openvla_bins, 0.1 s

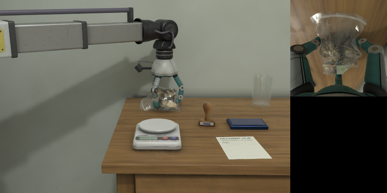R 67 12 1284, 0 97 25, 53 -22 82, 82, tips 0 -54 147, 41 24 147, -39 23 146. Camera 1117, -1 -97 -25

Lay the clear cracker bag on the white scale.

128 127 128 128 128 128 121 128 128 128 128 128 128 127 128 128
